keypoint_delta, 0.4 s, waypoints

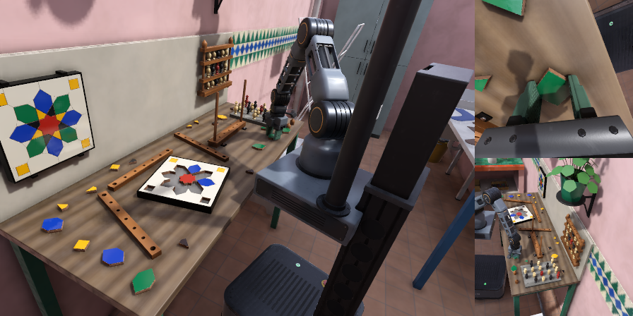R 227 541 1195, 0 100 1, 64 1 -77, 42. Base. Camera 561, 5 50 87, 100 -10 0

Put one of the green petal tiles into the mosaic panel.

R461473448507500494493500508
